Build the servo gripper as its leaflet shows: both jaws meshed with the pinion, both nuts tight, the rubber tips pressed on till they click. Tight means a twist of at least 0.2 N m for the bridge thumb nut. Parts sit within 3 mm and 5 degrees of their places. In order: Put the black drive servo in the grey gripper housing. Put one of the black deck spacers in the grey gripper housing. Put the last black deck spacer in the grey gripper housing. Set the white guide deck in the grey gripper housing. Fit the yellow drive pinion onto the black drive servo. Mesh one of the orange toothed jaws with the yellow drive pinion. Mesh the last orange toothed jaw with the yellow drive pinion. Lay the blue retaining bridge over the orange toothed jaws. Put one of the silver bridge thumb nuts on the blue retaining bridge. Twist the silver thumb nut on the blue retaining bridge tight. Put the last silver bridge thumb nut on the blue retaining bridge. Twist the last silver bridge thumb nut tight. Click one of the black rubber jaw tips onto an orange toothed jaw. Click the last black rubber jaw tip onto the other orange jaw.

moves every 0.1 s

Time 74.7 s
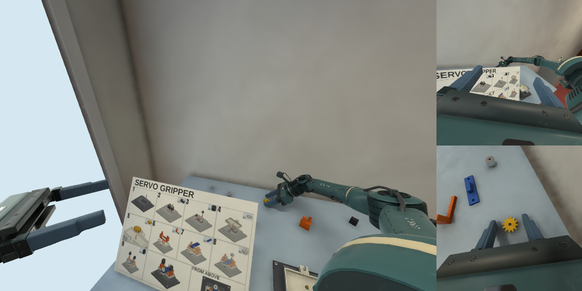C522 R556637397435571528539500592054e597566314 L444548306583508555556488418110e383593220

hold
R500500500500500500460
R500500500500500500460
R500500500500500500460
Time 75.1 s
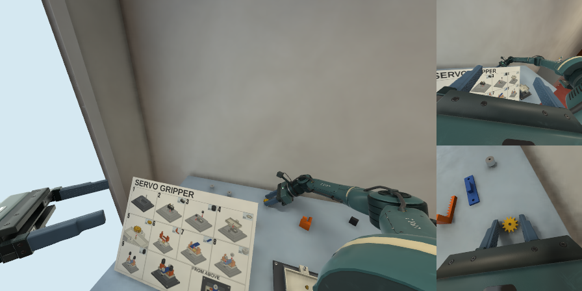C522 R557637397435571528539500592038e597566314 L444548306583508555556488418110e383593220

R500500500500500500460
R500500500500500500467
hold
R500499500
R500494500
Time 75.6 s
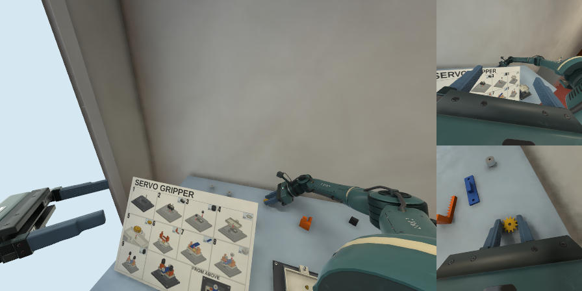C522 R557636397435571528539500592032e597566314 L444548306583508555556488418110e383593220

R500489500
R500484500
R500482500
R501488500
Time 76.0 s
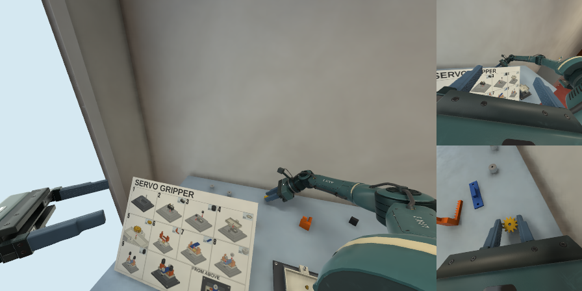C522 R557630397435571528539500592032e599562313 L444548306583508555556488418110e383593220

R500496500
hold
hold
R492493492
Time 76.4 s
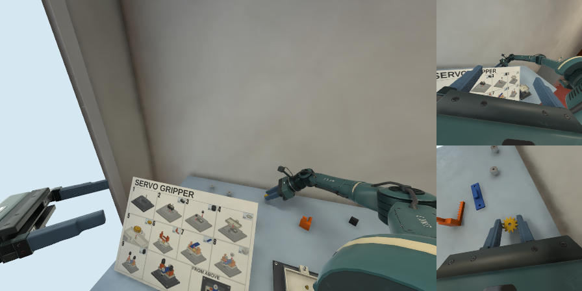C522 R556629397435571528539500592032e599562313 L444548306583508555556488418110e383593220

R483486483
R477479476500498501500
R473475473500497501500
R471473472500497501500
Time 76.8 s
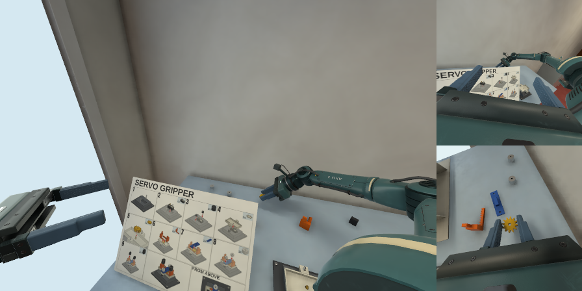C522 R545619386434570526537500593032e606554307 L444548306583508555556488418110e383593220

R471472472500496501500
R472471473500496501500
R472472473500497501500
R472473473500497501500
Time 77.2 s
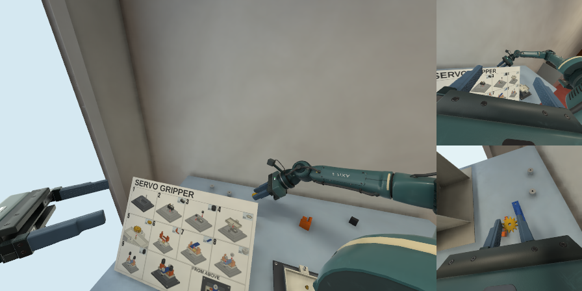C522 R533607374432570523532500595032e610547302 L444548306583508555556488418110e383593220

R473475473500496500500
R475478475500497500500
R477482477500498501500
R481487482500498501500
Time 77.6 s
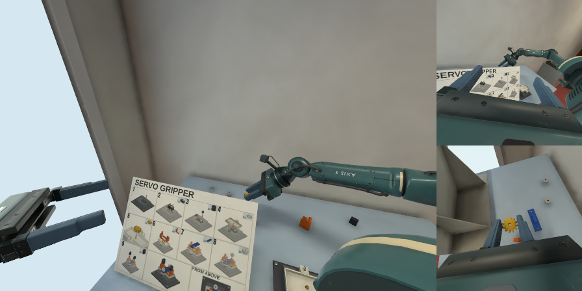C522 R522598363431569521529500596032e611543299 L444548306583508555556488418110e383593220

R485493486
R492497492
hold
R500500500
hold
